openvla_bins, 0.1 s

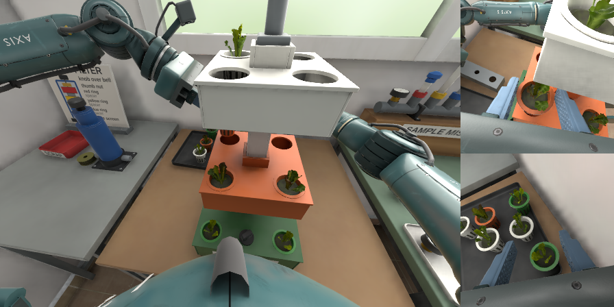R 66 -135 668, -69 25 68, 43 -61 67, 61. L -8 -92 323, 81 45 37, -4 68 -74, 52. Base. Head 0 42. Camera 466, 0 -74 -67

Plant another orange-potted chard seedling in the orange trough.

128 129 130 128 133 130 141 130 135 132 128 128 128 117 128 128 128 128 128
